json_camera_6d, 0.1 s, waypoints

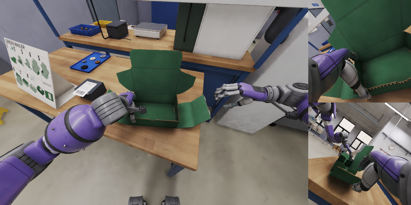R 296 -2 449, -63 37 68, -74 -56 -38, 57, tips 15 11 124, 21 83 125, 4 83 125, -13 83 122. L -97 31 492, 8 53 84, 11 84 -54, 96, tips 15 16 121, 21 -111 121, 5 -117 121, -12 -106 121. Base. Head 0 50. Camera 477, 0 -64 -77
{"right": {"position": [0.296, -0.002, 0.449], "rotation": [-0.241, 0.742, -0.625, -0.741, -0.556, -0.375], "gripper": 0.057, "thumb": [0.015, 0.011, 0.124], "index": [0.021, 0.083, 0.125], "middle": [0.004, 0.083, 0.125], "ring": [-0.013, 0.083, 0.122]}, "left": {"position": [-0.097, 0.031, 0.492], "rotation": [0.990, -0.140, -0.006, 0.115, 0.836, -0.537], "gripper": 0.096, "thumb": [0.015, 0.016, 0.121], "index": [0.021, -0.111, 0.121], "middle": [0.005, -0.117, 0.121], "ring": [-0.012, -0.106, 0.121]}, "base": [0.000, 0.000, 0.000], "head": [0.000, 0.873]}

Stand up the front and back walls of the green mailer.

{"right": {"position": [0.306, 0.030, 0.487], "rotation": [-0.155, 0.754, -0.638, -0.689, -0.545, -0.478], "gripper": 0.057, "thumb": [0.015, 0.011, 0.124], "index": [0.021, 0.083, 0.125], "middle": [0.004, 0.082, 0.125], "ring": [-0.013, 0.083, 0.122]}, "left": {"position": [-0.097, 0.031, 0.495], "rotation": [0.989, -0.146, 0.006, 0.125, 0.827, -0.548], "gripper": 0.096, "thumb": [0.015, 0.015, 0.122], "index": [0.021, -0.111, 0.122], "middle": [0.004, -0.112, 0.123], "ring": [-0.012, -0.107, 0.121]}, "base": [0.000, 0.000, 0.000], "head": [0.000, 0.872]}
